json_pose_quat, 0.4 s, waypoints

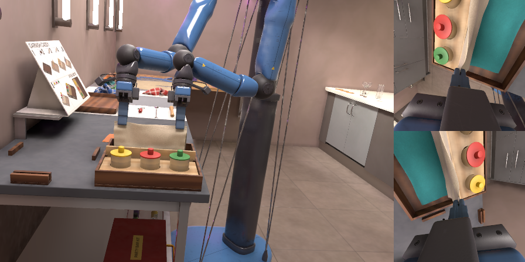R 604 95 1004, 19 33 -93, 45 81 38, 2. L 441 187 1004, 18 33 -93, -45 -81 -37, 2. Base. Camera 1052 1099 1286, -58 -77 -26, -81 57 10
{"right": {"position": [0.604, 0.095, 1.004], "rotation": [0.049, 0.249, 0.949, 0.185], "gripper": 0.002}, "left": {"position": [0.441, 0.187, 1.004], "rotation": [0.184, -0.950, 0.249, -0.048], "gripper": 0.002}, "base": [0.000, 0.000, 0.000]}

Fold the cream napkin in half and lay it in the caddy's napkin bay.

{"right": {"position": [0.607, 0.102, 0.995], "rotation": [0.048, 0.245, 0.950, 0.185], "gripper": 0.003}, "left": {"position": [0.443, 0.194, 0.995], "rotation": [0.184, -0.950, 0.249, -0.049], "gripper": 0.003}}
